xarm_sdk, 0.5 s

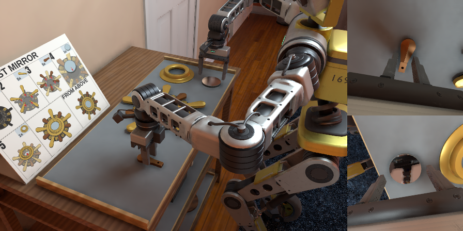R 365 -110 834, 0 7 -100, 100 -2 0, 90. L 387 406 816, 0 0 -100, -3 -100 0, 31. Base. Camera 63 972 1457, 32 -73 -60, -91 -41 1
right.set_servo_cartesian([365.0, -109.7, 834.5, 179.9, -4.2, 89.1])
right.set_gripper_position(695)
left.set_servo_cartesian([387.0, 405.6, 816.4, -179.8, 0.2, -1.6])
left.set_gripper_position(239)
base.move(0.0, 0.0, 0.0)

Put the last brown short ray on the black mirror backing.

right.set_servo_cartesian([365.0, -109.8, 834.5, 179.9, -4.2, 89.1])
left.set_servo_cartesian([387.2, 405.8, 808.4, -179.8, 0.1, -1.6])
left.set_gripper_position(0)
